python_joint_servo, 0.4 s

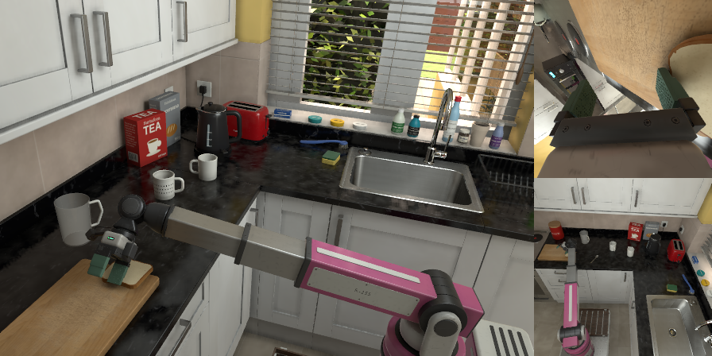R joints -9 103 154 185 48 -90 16, 790 278 82, 2 76 -65, 0 -65 -76, 94. Camera 201 1023 822, 21 -87 -45, -96 -27 6
arm.servo_j([-0.164, 1.792, 0.154, 0.185, 0.838, -1.572, 0.277])
arm.gripper.move(0.094)

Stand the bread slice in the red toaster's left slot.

arm.servo_j([-0.110, 1.807, 0.130, 0.160, 0.923, -1.381, 0.345])
